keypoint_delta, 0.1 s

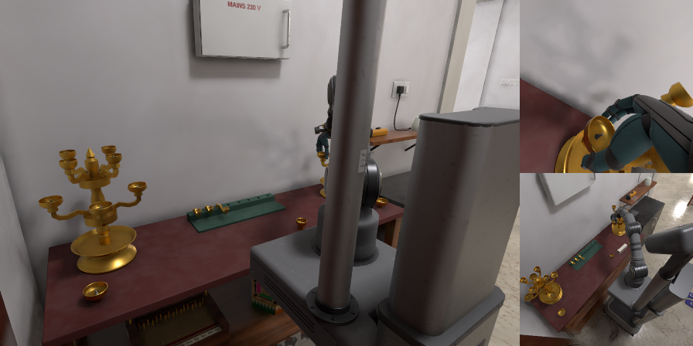R 265 319 1203, 6 100 2, -17 -1 99, 57, tips 13 5 104, 20 74 105, 5 74 106. Base. Camera 523, 0 32 95, 100 -1 0

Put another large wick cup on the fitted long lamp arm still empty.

R487491497500501495498501506t500497500i500503500m500503500 B500500500
